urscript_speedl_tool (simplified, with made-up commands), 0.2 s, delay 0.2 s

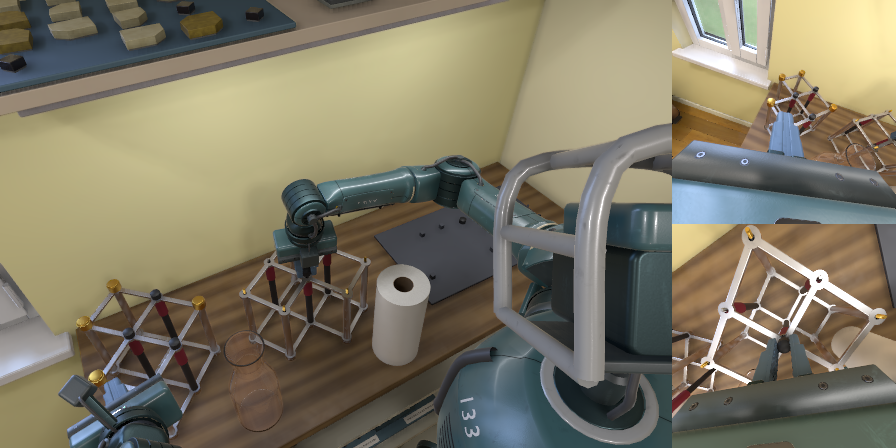R -67 717 624, -4 99 16, 97 0 26, 17. L -300 589 304, -54 49 68, 78 -1 63, 0. Base. Camera 906, -1 69 73, 100 1 0

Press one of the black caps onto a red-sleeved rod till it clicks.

right: speedl(in_tool([0.000, 0.000, 0.000, 0.00, 0.00, 0.00]), a=5)
right: rq_move(192)
left: speedl(in_tool([0.000, 0.000, 0.000, 0.00, 0.00, 0.00]), a=5)
left: rq_move(255)
set_base([0.000, 0.000, 0.00])
